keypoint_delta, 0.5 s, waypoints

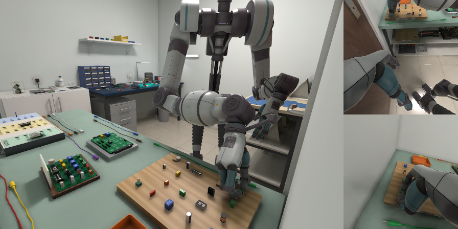R 200 355 393, 22 94 -25, -74 0 -67, 2, tips 24 42 133, 27 75 135, 9 54 93. L 448 326 838, -22 88 42, 33 -34 88, 119, tips 21 14 152, 30 -130 154, 6 -130 154. Base. Camera 376, 1 31 95, 100 -2 0

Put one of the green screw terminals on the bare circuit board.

R500502500497501496504501502t501508497i501491497m500499497 L500500500t500500500i500500500m500500500 B500500500
